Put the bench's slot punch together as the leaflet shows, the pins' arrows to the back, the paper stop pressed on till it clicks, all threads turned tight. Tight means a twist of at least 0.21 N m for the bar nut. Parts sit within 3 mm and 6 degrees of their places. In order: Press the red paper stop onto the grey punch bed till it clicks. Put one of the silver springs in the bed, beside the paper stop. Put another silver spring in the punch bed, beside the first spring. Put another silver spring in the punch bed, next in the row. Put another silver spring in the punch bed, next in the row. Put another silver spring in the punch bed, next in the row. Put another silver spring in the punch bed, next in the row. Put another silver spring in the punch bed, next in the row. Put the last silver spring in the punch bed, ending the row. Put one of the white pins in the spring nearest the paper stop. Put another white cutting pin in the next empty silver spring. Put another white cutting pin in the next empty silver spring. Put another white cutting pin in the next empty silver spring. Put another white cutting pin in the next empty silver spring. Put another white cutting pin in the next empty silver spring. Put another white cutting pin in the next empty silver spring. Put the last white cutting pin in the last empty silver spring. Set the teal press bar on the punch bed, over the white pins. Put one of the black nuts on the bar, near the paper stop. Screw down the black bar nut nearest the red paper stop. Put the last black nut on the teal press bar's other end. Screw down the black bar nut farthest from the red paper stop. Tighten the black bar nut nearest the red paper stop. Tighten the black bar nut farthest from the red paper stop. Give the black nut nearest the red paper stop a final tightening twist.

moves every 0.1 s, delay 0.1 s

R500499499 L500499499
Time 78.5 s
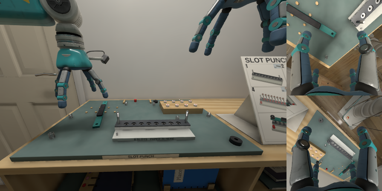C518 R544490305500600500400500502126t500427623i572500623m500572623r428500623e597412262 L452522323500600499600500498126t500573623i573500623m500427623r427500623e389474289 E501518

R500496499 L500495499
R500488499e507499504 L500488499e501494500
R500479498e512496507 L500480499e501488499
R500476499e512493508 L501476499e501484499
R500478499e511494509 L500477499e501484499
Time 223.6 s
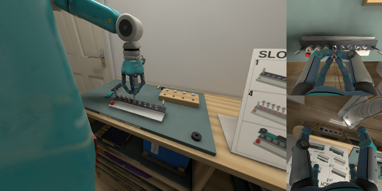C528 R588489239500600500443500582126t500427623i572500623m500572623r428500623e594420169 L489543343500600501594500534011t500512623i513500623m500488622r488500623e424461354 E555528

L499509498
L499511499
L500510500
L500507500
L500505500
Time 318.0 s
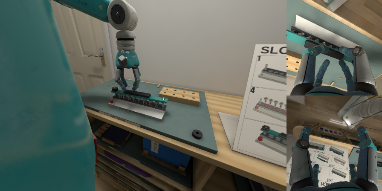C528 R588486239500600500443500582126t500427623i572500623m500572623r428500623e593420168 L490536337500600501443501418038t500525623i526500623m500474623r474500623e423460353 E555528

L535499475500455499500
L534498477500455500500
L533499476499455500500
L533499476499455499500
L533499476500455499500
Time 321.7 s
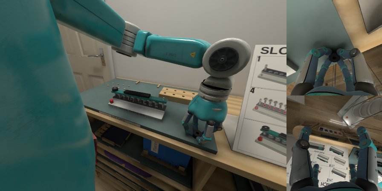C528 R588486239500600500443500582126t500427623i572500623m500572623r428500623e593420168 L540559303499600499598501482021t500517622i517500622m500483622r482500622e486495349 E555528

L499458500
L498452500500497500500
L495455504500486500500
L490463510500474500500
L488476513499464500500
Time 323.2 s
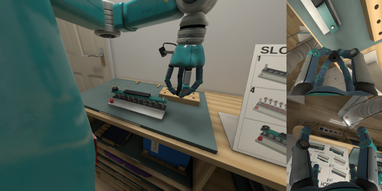C528 R588486239500600500443500582126t500427623i572500623m500572623r428500623e593420168 L527532319501600499510500600021t500517622i517500622m500483623r482500622e466481359 E555528

L487500515499456500500
L485503517499456500500
L484507518500458500500
L488514513500473500500
L493519507500489500500
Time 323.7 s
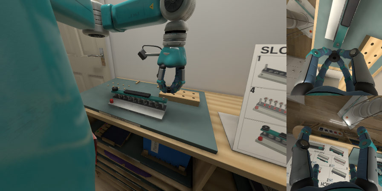C528 R588486239500600500443500582126t500427623i572500623m500572623r428500623e593420168 L519534328501600500431500572021t500517622i517500622m500483623r482500622e453481360 E555528

L497513503500497500500i486500494
L499504501
hold
hold
L499500499
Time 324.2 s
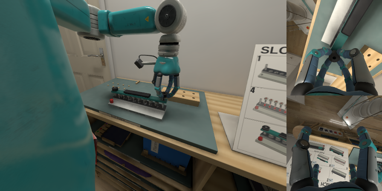C528 R588486239500600500443500582126t500427623i572500623m500572623r428500623e593420168 L518539330501600500427501568021t500517622i517500623m500483623r482500622e452483360 E555528

L499502500
L499503500
L499503500
L499504499
L499504499
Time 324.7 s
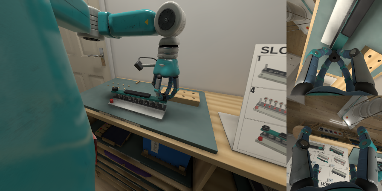C528 R588486239500600500443500582126t500427623i572500623m500572623r428500623e593420168 L518541330501600500427501568021t500517622i517500623m500483623r482500622e452484360 E555528

L499504500
L499502500
L499501500
hold
hold
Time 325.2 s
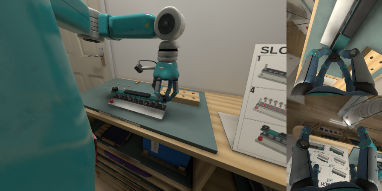C528 R588486239500600500443500582126t500427623i572500623m500572623r428500623e593420168 L518543330501600500427501568021t500517622i517500623m500482623r482500622e452485359 E555528

hold
hold
hold
hold
hold
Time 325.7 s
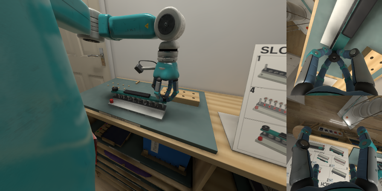C528 R588486239500600500443500582126t500427623i572500623m500572623r428500623e593420168 L518543330501600500427501568021t500517622i517500623m500482623r482500622e452485359 E555528

L499498500501506500500t500489495i484501492m500518491r516501492
L500498500501514501500t500488494i483501491m500519490r517501491
L500498500500531501500e502494501
L500498500500547501500
L500498500501554501500
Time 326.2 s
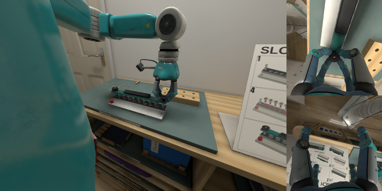C528 R588486239500600500443500582126t500427623i572500623m500572623r428500623e593420168 L518543330500600500463500593021t500517622i517500623m500483623r482500622e453483360 E555528

L500498500501554500500
L500498500501555500500
L500498500501556500500
L500498500501556500500
L500498500500555500500
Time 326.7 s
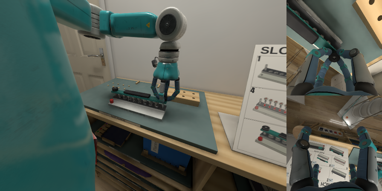C528 R588486239500600500443500582126t500427623i572500623m500572623r428500623e593420168 L518543330500600501560499580021t500517622i517500623m500483623r482500622e453482360 E555528

L500498500500555500500e500491501
L499498500501556500500
L499498499501556500500
L499498499501555500500
L499498500501556500500
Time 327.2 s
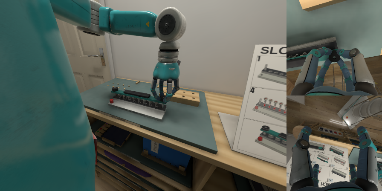C528 R588486239500600500443500582126t500427623i572500623m500572623r428500623e593420168 L518543330501600500600499493021t500517622i517500623m500483623r482500622e453479360 E555528

L499498500501557501500
L499498500500557501500
L499498499500558500500
L498498498500557500500i485501492r520501489
L499498499501557500500i485501492r519501490
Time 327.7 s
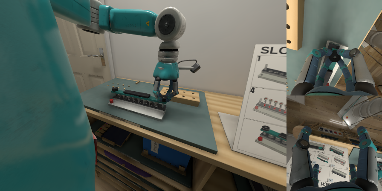C528 R588486239500600500443500582126t500427623i572500623m500572623r428500623e593420168 L518543330501600500546500411021t500518623i516500622m500484622r482500622e453477360 E555528

L499498499501558500500i484501492m500517491r518501491e502493500
L499498499500557501500
L498499498500557501500i485501493m499515492r520501490
L498499499500558500500t500485493i485501492m499515492r518501491
L499499499501558500500t500486493i484502492r517502491
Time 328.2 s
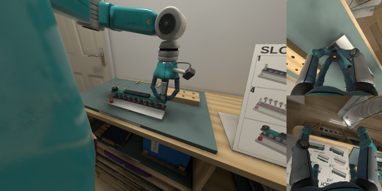C528 R588486239500600500443500582126t500427623i572500623m500572623r428500623e593420168 L518543330501600499448500415021t500518623i517500623m500483622r483500622e454475360 E555528

L499499499501558501500i482502490m499517491r517502491
L498499499501557501500i482502490m499516491r517502491
L499499500500558500500i482502490m499517491r516502491
L499498500500557500500i482502491r516502492
L500498500501553500500i482502490r516502491e502496500
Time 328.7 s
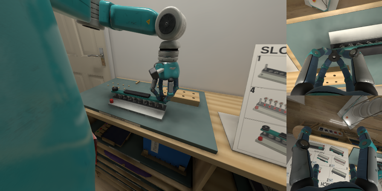C528 R588486239500600500443500582126t500427623i572500623m500572623r428500623e593420168 L518543330500600499400500501022t500518623i519500623m500483623r484500622e454474360 E555528

L499499499501535501500i479502489r515502492
L499499499501514500500i480502489m500518490r514502492
Li481502490r514502492
Li481502490r515502492
L499498500500500500500t500491495i485502493m500514493r511502495
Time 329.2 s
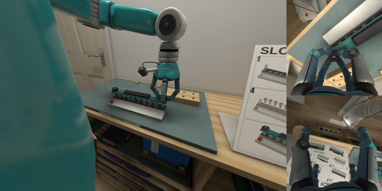C528 R588487239500600500443500582126t500427623i572500623m500572623r428500623e593420168 L518543330500600500405500531020t500517622i518500623m500483622r484500621e455474360 E555528

L499498500500498500500t500497498i495501498m500505498r504501498
L500498500500492500500t500501500i501500500m500499500r499500500
L499498500500474500500t500502500i502500500m500498500r498500500
L499497499499456500500t500503500i503500500m500497500r497500500
L500497499499447500500t500504500i503500500m500496500r496500500
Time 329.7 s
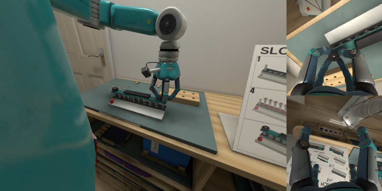C528 R588486239500600500443500582126t500427623i572500623m500572623r428500623e593420168 L518543330500600499400500493027t500520623i521500623m500480623r481500622e454474360 E555528

L500497500500445500500t500505500i504500500m500495500r494500501e501499500
L500498500500444499500r496500501
L499498499500445499500r497500501
L498499499499444500500
L499499500499445500500i501500500
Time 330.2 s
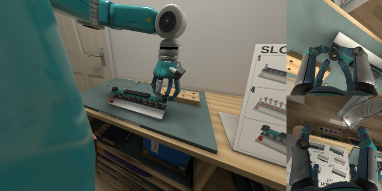C528 R588486239500600500443500582126t500427623i572500623m500572623r428500623e593419168 L518542330500600499454499411036t500525623i524500623m500475623r476500623e454475360 E555528

L500499500500444499500r499500500
L500499499500443499500
L499498499500445500500e500502500
L499498500500444500500
L500499500500444499500
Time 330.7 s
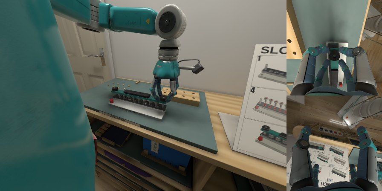C528 R588486239500600500443500582126t500427623i572500623m500572623r428500623e593420168 L518542330500600500553500415036t500525623i525500623m500475623r475500623e454476360 E555528

L500500499499444499500
L499499499499444500500e500502500
L499498500500444500500
L499498500500444500500
L499499499500445499500
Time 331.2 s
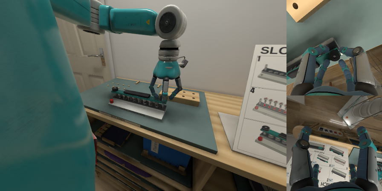C528 R588486239500600500443500582126t500427623i572500623m500572623r428500623e593420168 L518542330500600500600500502036t500525623i525500623m500475623r475500623e453478360 E555528

L499499499500445499500
L500499499499444500500e501502500
L500499500499444500500
L500499500500444500500
L499498499500444500500
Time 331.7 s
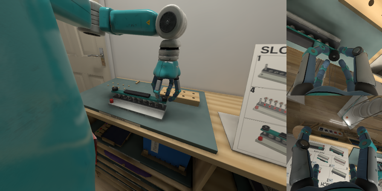C528 R588486239500600500443500582126t500427623i572500623m500572623r428500623e593420168 L518542330500600500550500586036t500525623i525500623m500475623r475500623e453480360 E555528

L499499499500444500500
L500499500500444499500
L500500500500444499500
L499501500499444500500e498503500
L499501500499448500500
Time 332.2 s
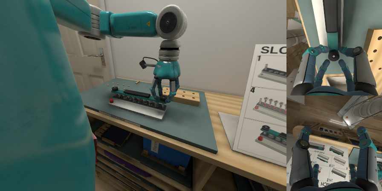C528 R588486239500600500443500582126t500427623i572500623m500572623r428500623e593419168 L518543330499600500452500588036t500525623i525500623m500475623r475500623e453483360 E555528

L500499500500466500500
hold
hold
L499499499
Lt500497500i495500500m500504500r504500500
L499499499500501500500t500496500
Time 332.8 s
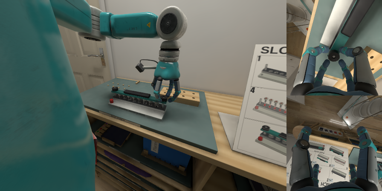C528 R588486239500600500443500582126t500427623i572500623m500572623r428500623e593420168 L518543330499600500428499569035t500524623i525500623m500475623r475500623e453484360 E555528

L499499499500503500500i494500500m500505500r504500500
L499499499500506500500t500496500i494500499m500505500r505500500
L500499500500511500500t500496500m500505500
L500498500500527500500t500496500i499500500m500504500r504500500
L500498500500545500500t500498499i495500498m500504498r504500498
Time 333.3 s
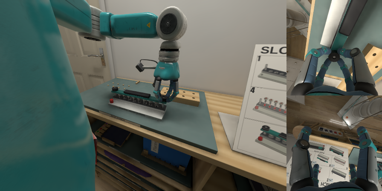C528 R588486239500600500443500582126t500427623i572500623m500572623r428500623e593420168 L518543330499600500445500583024t500519623i519500623m500481624r481500623e453483360 E555528

L499499500500554500500t500494497i487500494m500511495r511500495
L499499500500555500500t500492496i484500493m500513493r512500494
L499498500501555500500t500492496i484500492m500513493r512500494
L499499500501556500500t500490495i483500491m500515492r514500493e500494501
L500499500501556500500t500492496i486500493m500512494r512500494
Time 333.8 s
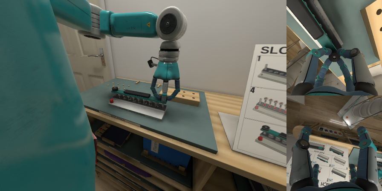C528 R588486239500600500443500582126t500427623i572500623m500572623r428500623e593420168 L518543330499600500541500591021t500518622i517500622m500483622r482500622e454481360 E555528

L500498500501556500500t500491496i485500493m500514494r514500493
L500498500500556500500t500490495i482500491m500516492r516500492
L500499500500557500500t500489494m500518491r518500490
L500499500501556500500
L500498499501556500500t500490495r517500491e503493500
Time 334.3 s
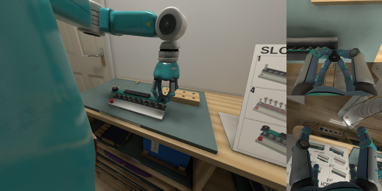C528 R588486239500600500443500582126t500427623i572500623m500572623r428500623e593420169 L518543330500600501599500513022t500518622i517500622m500483622r482500622e453479360 E555528

L500499500500557500500
L499499499500558501500r520500490
L499499499501557500500
L500499499501557500500
L500499499500558500500r518500492
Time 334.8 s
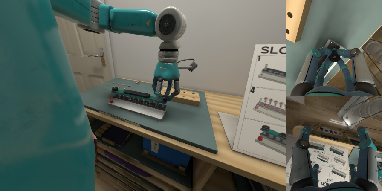C528 R588486239500600500443500582126t500427623i572500623m500572623r428500623e593420168 L518543330501600501563500422021t500518622i516500622m500483622r480500623e454477360 E555528

L498499499500557501500r520500490
L499499499501557500500
L499499499501557500500e501494500
L498499499500557501500i484500491m499515492r519500490
L498499499500557501500
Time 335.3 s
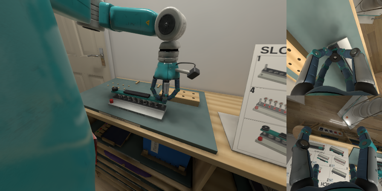C528 R588486239500600500443500582126t500427623i572500623m500572623r428500623e593420168 L518543330501600500466500406021t500519622i516500622m500484622r482500622e454475360 E555528

L498499499500557501500
L499499499501558500500
L498499499501557501500i483501491m499514493r517501491
L498499500501557500500
L499499499500557500500t500488494i482501491m499514493r516501492
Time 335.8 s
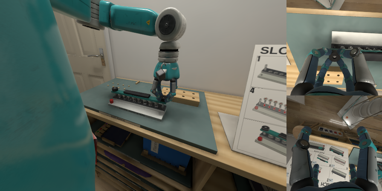C528 R588486239500600500443500582126t500427623i572500623m500572623r428500623e593420168 L518543330500600499402500481021t500518622i517500622m500484622r483500622e454474360 E555528

L499499499501553500500i481501490m499515493r516501492e502495500
L498499500501534501500t500486493i482501490m499514493r516501492
Li481502490m499514493r516502492
L499499500500503500500i482502490m499514492r516502492
Li481502490m499514492r516502492
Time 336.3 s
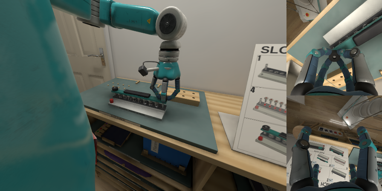C528 R588486239500600500443500582126t500427623i572500623m500572623r428500623e593419168 L518543330500600499405500530021t500518622i517500622m500484622r483500622e455472360 E555528

Li481502490m499514492r515502492
Li481502490m499515493r515502492
Li481502490m499515493r515502492
Li481502490m499514493r515502492
Lt500491495i485502492m499512494r513502494
L499499500500499500500t500496498i494501497m500505498r505501498
L499499500500494500500t500501500i501500500m500499500r499500500
L499498500500476500500t500502500i502500500m500498500r498500500
L500497500500457500500t500503500i503500500m500497500r497500500
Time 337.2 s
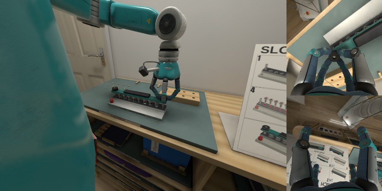C528 R588486239500600500443500582126t500427623i572500623m500572623r428500623e593419168 L518543330500600499401500514025t500520622i519500623m500482622r481500622e455473360 E555528

L500497500500447500500t500504500i503500500m500497500r497500500
L500497500499445499500r497500500
L500498499499444499500i503500500m500497500
L500499499499444500500i503500500m500497501r497500501e500502500
L500499499500444500500t500501501m500497501
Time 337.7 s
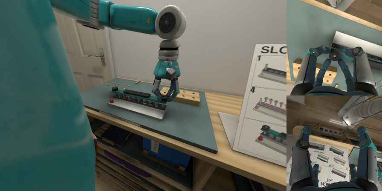C528 R588486239500600500443500582126t500427623i572500623m500572623r428500623e593420168 L518543330500600499436500424032t500523622i523500623m500478622r478500622e454474360 E555528

L500498500500445500500r498500501
L499499500500445499500i501500500m500498500r498500500
L499499499500444499500t500501500
L499499499499444499500r499500500e499501500
L500498499499444500500
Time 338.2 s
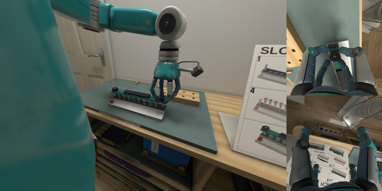C528 R588486239500600500443500582126t500427623i572500623m500572623r428500623e593420168 L518543330501600500522500402036t500525623i525500623m500475623r475500623e454476360 E555528

L500498500500445500500
L499499500500444500500
L499499499500444499500
L499499499500444499500
L499499499499444500500e500501500
